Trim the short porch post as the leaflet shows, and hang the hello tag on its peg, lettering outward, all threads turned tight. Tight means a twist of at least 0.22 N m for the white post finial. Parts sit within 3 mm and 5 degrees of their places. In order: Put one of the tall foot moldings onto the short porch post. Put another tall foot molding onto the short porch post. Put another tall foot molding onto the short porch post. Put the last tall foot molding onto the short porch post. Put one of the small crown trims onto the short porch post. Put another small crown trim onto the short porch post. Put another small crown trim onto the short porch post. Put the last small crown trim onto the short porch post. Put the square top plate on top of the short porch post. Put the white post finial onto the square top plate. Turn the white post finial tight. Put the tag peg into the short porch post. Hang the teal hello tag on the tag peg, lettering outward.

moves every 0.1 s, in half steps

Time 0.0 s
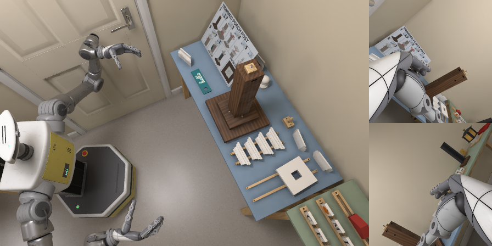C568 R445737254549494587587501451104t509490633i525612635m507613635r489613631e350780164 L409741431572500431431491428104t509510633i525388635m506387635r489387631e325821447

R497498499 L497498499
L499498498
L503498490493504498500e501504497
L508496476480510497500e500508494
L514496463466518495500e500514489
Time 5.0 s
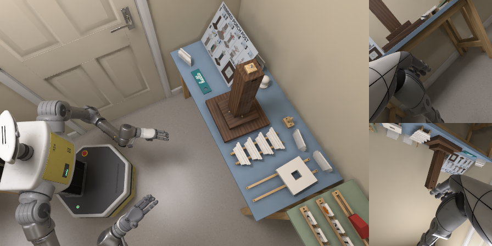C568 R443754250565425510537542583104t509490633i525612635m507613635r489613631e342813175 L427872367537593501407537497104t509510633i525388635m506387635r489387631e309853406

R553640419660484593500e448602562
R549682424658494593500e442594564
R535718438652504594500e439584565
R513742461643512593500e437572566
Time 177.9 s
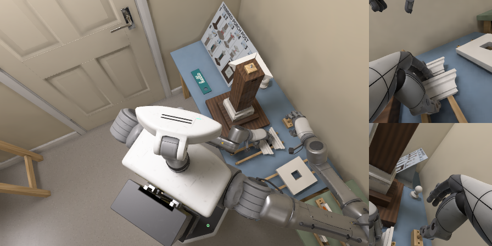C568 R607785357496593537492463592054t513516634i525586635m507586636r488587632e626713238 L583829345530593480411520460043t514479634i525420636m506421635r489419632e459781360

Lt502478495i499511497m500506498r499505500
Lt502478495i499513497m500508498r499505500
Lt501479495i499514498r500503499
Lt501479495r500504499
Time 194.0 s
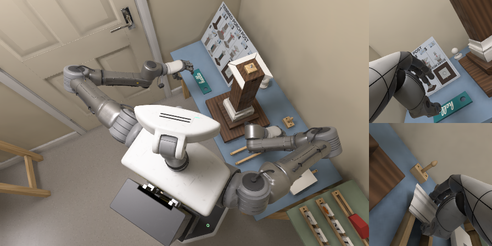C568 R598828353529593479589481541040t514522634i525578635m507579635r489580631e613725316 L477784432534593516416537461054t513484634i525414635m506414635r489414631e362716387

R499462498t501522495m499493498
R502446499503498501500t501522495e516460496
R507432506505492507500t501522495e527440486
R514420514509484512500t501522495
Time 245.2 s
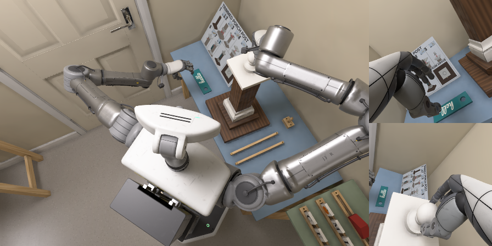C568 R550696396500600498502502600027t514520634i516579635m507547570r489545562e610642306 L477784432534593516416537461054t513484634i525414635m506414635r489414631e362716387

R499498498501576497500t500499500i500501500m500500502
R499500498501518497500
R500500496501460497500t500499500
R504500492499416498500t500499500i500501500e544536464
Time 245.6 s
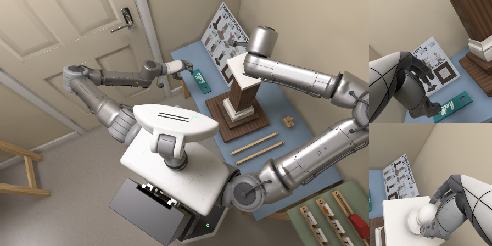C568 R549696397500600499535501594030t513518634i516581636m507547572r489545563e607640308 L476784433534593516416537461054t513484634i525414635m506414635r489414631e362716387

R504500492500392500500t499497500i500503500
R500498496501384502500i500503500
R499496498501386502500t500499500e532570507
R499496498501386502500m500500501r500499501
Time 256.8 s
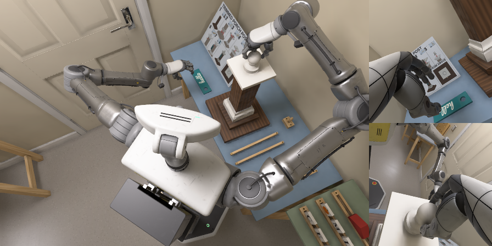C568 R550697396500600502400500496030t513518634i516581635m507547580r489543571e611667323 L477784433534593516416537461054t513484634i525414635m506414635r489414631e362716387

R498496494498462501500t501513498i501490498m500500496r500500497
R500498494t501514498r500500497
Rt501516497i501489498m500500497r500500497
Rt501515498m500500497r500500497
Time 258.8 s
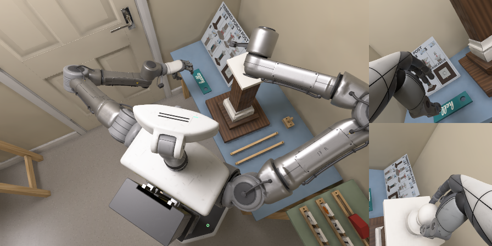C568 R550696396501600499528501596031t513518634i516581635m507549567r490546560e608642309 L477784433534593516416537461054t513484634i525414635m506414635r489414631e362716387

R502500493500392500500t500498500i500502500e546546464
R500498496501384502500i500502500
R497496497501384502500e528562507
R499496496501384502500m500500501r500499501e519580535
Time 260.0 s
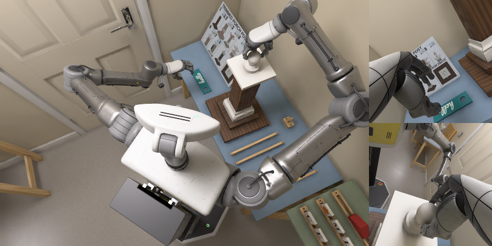C568 R550697396501600501400501501028t513519634i517579635m507547578r490543569e611668323 L477784433534593516416537461054t513484634i525414635m506414635r489414631e362716387

R500498496500608500500t501516498i501489498m500500497r500500497
R499498496500616500500t501516498i501489498m500500497r500500497
R497498497503614501500t501514498i501487498m500500497r500500497
R497498497503612501500t501514498m500500497r500501497
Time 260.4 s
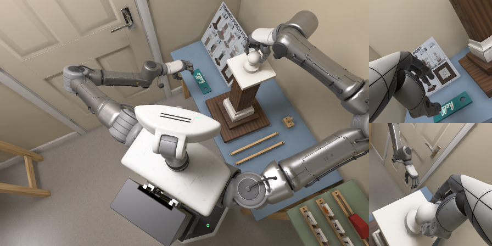C568 R550697396502600499432502573027t513520634i516579635m507547574r490543565e617658307 L477784432534593516416537461054t513484634i525414635m506414635r489414631e362716387

R499498496503612501500t501514497i501488498m500500497r500501497
R499500498502614499500t501514498m500500497r500501497e470446507
R499500498502616499500t501511498i501490498
R499498498501606497500t500504500i500496500m500500501r500500501
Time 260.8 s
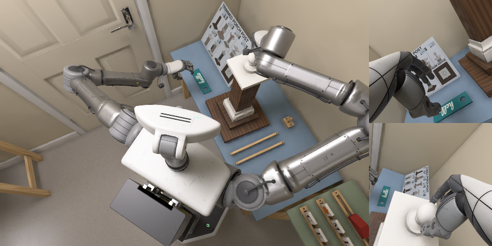C568 R550697396500600498508502600027t514520634i516580635m507547570r490545561e612646307 L477784432534593516416537461054t513484634i525414635m506414635r489414631e362716387

R499498498501586497500t500499500i500499500
R499498498501530497500i500501500e477482519
R499498496501470497500t500499500
R502498493500422500500i500501500
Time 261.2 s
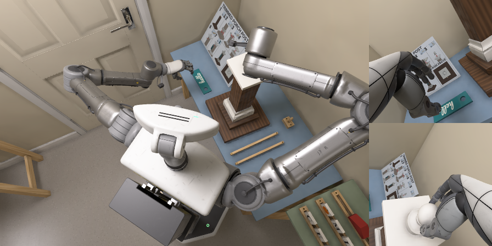C568 R550697397500600499537501593030t513518634i516581635m507547572r490545563e608643310 L477784433534593516416537461054t513484634i525414635m506414635r489414631e362716387

R502500493500396500500t500498500i501502500
R502500495500386500500t500497500i501503500
R501498497501386502500
R499496498501386504500i500501500
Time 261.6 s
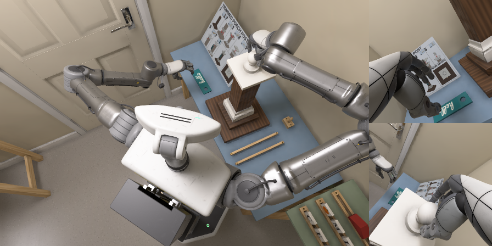C568 R550697396502600499464502593034t513516634i517584635m507547572r490545563e616653305 L477784432534593516416537461054t513484634i525414635m506414635r489414631e362716387

R499496496501386502500t500501500m500500507r500499506
R500498496501384502500t501505500i499496500m500500509r500499508e486556567
R500498496499382503500i500495500
R498496494499392503500t501504500i500495500
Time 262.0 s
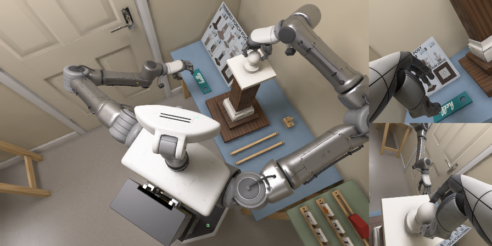C568 R550697396501600502403501526030t513519634i516582636m507547580r490543570e614664316 L477784432534593516416537461054t513484634i525414635m506414635r489414631e362716387

R498498494498408501500t500501500i500498500
R498498494497456499500t500506499i500495499m500500498r500500499e473510542
R499498496497518499500t501512498i501490498m500500496r500500497
R499498496498570501500t501514498i501488498
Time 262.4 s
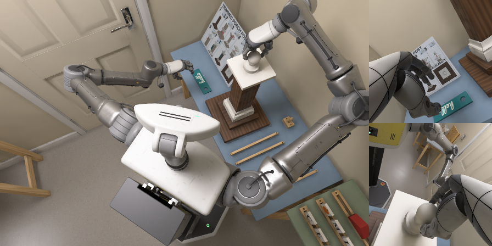C568 R550697396501600501400501495029t513518634i516579635m507547578r490544570e611667323 L477784433534593516416537461054t513484634i525414635m506414635r489414631e362716387

R500498496498600501500t501515498i501488498m500500497r500500497e536462425
R500498496500614500500t501515497m500500497r500500497
R499498496502614499500t501514498m500500497r500500497
R499498496503614501500t501513498m500500497r500500497
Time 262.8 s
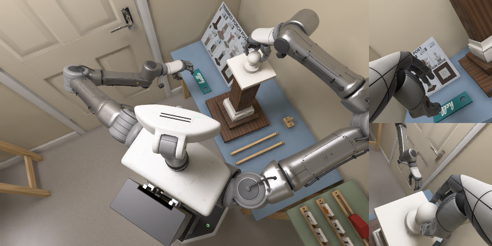C568 R550697396502600499426502567027t514520634i516579635m507547574r490544566e616657308 L477784432534593516416537461054t513484634i525414635m506414635r489414631e362716387

R499498496503612501500t501513498i502487498m500500497r500501497
R499498496502614499500t501513498m500500497r500501497
R497498499502616499500t501513498m500500497e460446523
R497498499502610499500t500507499i500492499m500500499
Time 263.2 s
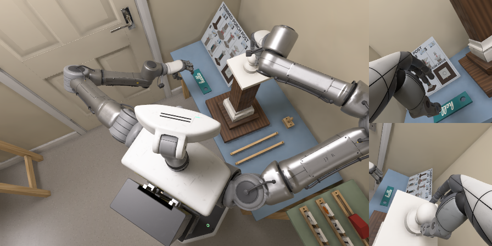C568 R550697396500600498500502600027t514520634i517580635m507547570r490545562e612645305 L477784432534593516416537461054t513484634i525414635m506414635r489414631e362716387

R499498498501596497500t500501500i500499500m500500502r500500501
R499498498501556497500t500499500i500501500
R499498496499494498500
R500500496499440498500t500499500i500501500e531526474
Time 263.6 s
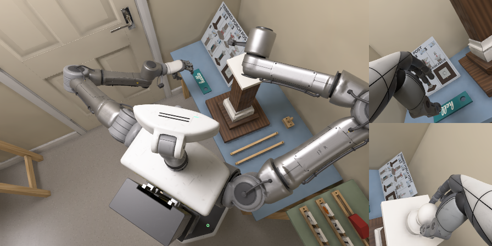C568 R550697396500600499536501593030t513518634i516581635m507547572r490545563e606641310 L476784433534593516416537461054t513484634i525414635m506414635r489414631e362716387

R502500495500404500500i500501500
R502498493500388500500t500497500i500503500
R500496496501384502500i500502500
R499496498501384502500e527570516
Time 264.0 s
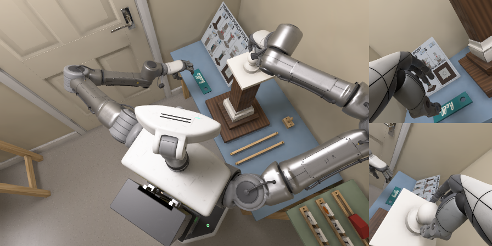C568 R550697396502600499462502593034t513516634i516584636m507547572r490545563e615650304 L477784432534593516416537461054t513484634i525414635m506414635r489414631e362716387

R499498498501384504500t500501500m500500503r500499504
R500500496501382502500t501504500i500497500m500500508r500499509
R500498496499380503500t501506500i500495500
R500496494499386503500
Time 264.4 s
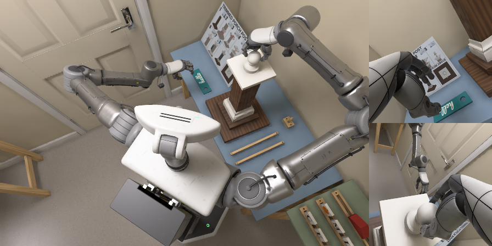C568 R550697396502600501409501542031t513518634i516582636m507547578r490543569e615664315 L477784432534593516416537461054t513484634i525414635m506414635r489414631e362716387

R498498494499402503500t500502500
R498498494498428501500t500507499i501493499m500500498r500500498
R498498494497462499500t501512498i502489498m500500496r500500497
R500498496497486499500t501514498i501489498r500500497
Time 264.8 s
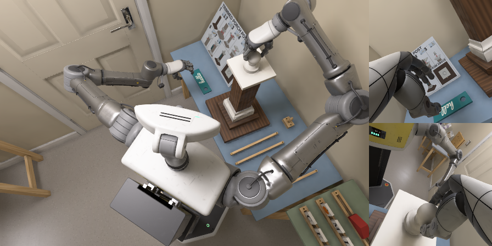C568 R550697395500600502402500482029t513518634i516579635m507547579r490544571e608670327 L477784433534593516416537461054t513484634i525414635m506414635r489414631e362716387

Rt501516498i501488498m500500497r500500497
Rt501515498m500500497r500500497
Rt502521496i502482496m500500497r500500497
Rt503530492i504474492m500500497r500500497
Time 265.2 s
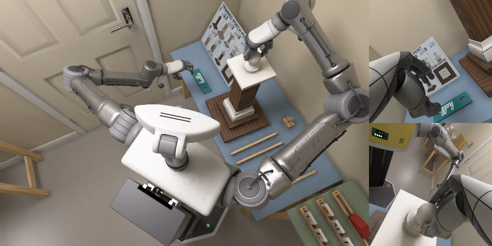C568 R550697395500600501402500479028t513519634i516579635m507547574r490544566e608670328 L477784432534593516416537461054t513484634i525414635m506414635r489414631e362716387

R499498496500510500500t502529493i503474493m500500497r500501497e504494492
R499498496500538500500t503529493i503475493m500500497r500501497e519488472
R499498496500562500500t502528493m500500497r500501497
R499498496501570502500t503527493i503477493m500501497
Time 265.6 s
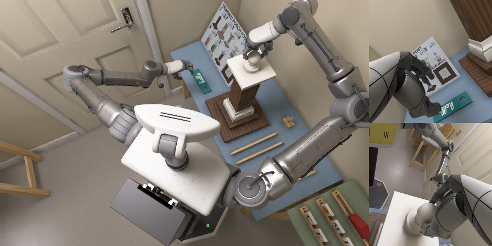C568 R550697396501600500400501504027t513519634i517578635m507547570r490545562e611668322 L477784432534593516416537461054t513484634i525414635m506414635r489414631e362716387

R499498496503572501500t502526494i502478494r499501498e529476445
R499498496502572499500t502526494
R499498496502572499500t502526494r500501499
R499498498503572501500t502525494e509460454
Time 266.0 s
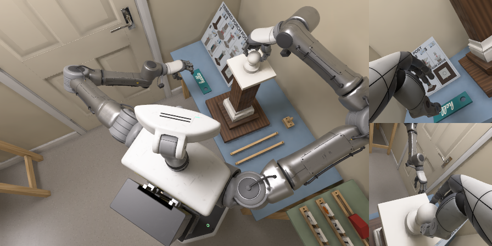C568 R550697396502600500416502554028t513519634i516578635m507548568r489546560e616661311 L477784432534593516416537461054t513484634i525414635m506414635r489414631e362716387

R501498497503572501500t502525494i503479495r500501500
R501498497501572502500t502525494
R499498498500572500500t502525494
R499498498502572499500t502524495
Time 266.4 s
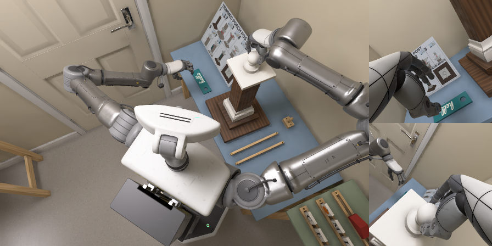C568 R550697396501600499454501589028t513520634i516578635m507548568r489547560e616653304 L477784432534593516416537461054t513484634i525414635m506414635r489414631e362716387

R500498496502572499500t502525495
R500498496502572499500t502525495
R501498497499574498500t502524494
R506500500499574498500t502523494e465466532
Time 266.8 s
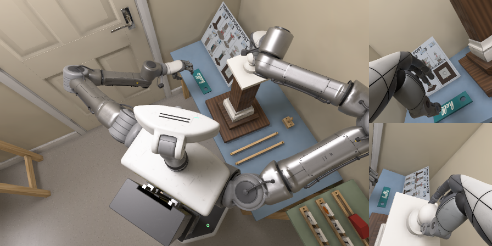C568 R549697396500600499504501600026t514521634i518578635m507548568r489547560e612647307 L476784432534593516416537461054t513484634i525414635m506414635r489414631e362716387

R505500496500494500500t502523495
Rt502522495
Rt502521495
Rt502520495
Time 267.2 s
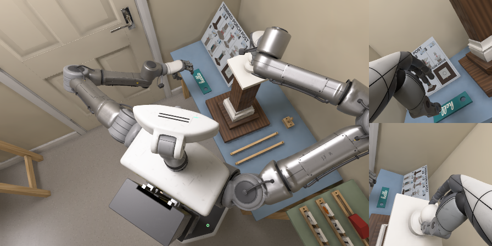C568 R548696396500600499502501600024t514524634i516579635m507548568r489547560e612647306 L477784432534593516416537461054t513484634i525414635m506414635r489414631e362716388

Rt501518496
Rt501518496i503479495
R512500498500500500500t501517496i503480495
R513500500500512500500t501516497i503481496
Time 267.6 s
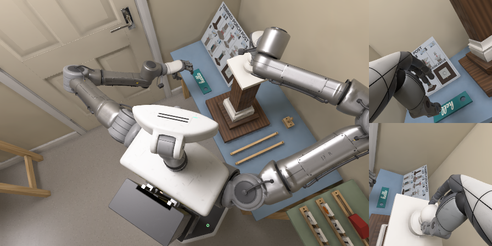C568 R548697396500600499502501600024t514523634i516578635m507548568r489547560e612647306 L476784432534593516416537461054t513484634i525414635m506414635r489414631e362716388

R513500500500526500500t501515497i502482496
R511500500499532498500t501516497
R511500500499534498500t501517497
R510500498499532498500t501518496
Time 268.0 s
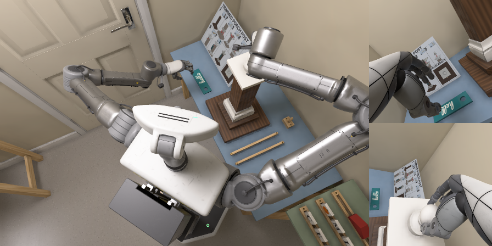C568 R548697397499600499523501597025t514521634i519577635m507548568r489547560e609645309 L477784432534593516416537461054t513484634i525414635m506414635r489414631e362716388

R512500498499526498500t501518496i499485496
R511500496499516498500t502518496i499486496
Rt502517497i499487497
Rt502517497
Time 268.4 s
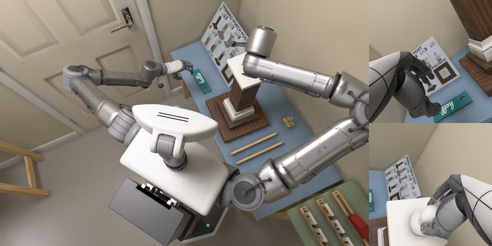C568 R548697397499600499534501594024t514522634i519576635m507548568r489547560e607643311 L476784433534593516416537461054t513484634i525414635m506414635r489414631e362716388

Rt502516497
R502498495500500500500t502516497
hold
hold
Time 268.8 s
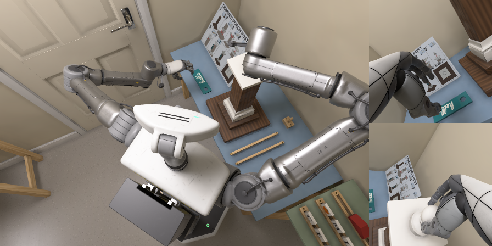C568 R548697397499600499534501594023t514523634i518576635m507548568r489547560e607643311 L477784432534593516416537461054t513484634i525414635m506414635r489414631e362716388

R507500495
R500498496500500500500
hold
hold
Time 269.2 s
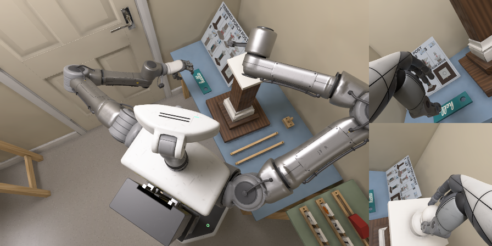C568 R547697397498600499533501594022t514524634i517576635m507548568r489547560e607643312 L477784432534593516416537461054t513484634i525414635m506414635r489414631e362716388

hold
hold
R500498496500500500500
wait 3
Rt501508498i500491498
Rt500501500i500499500
Rt500499500i500501500
hold
Rt500499500i500501500
Rt500499500
Rt499496500i500503500
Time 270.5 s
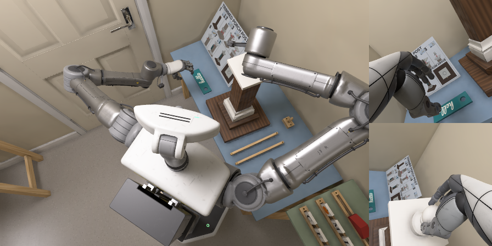C568 R547696397498600499533501594025t514523634i517579636m507548568r489547560e607643312 L477784432534593516416537461054t513484634i525414635m506414635r489414631e362716387

Rt499494500i500506500m500499505r500498504
Ri499506500m500499506r500499505
Ri499503500m500500506r500499506
Rm500500506r500499506
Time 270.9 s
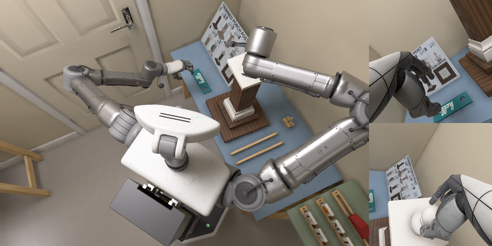C568 R547696397498600499533501594033t513517634i516585636m507547574r489545565e607643312 L477784432534593516416537461054t513484634i525414635m506414635r489414631e362716387

Rm500500506r500499505
Rr500499504
hold
hold
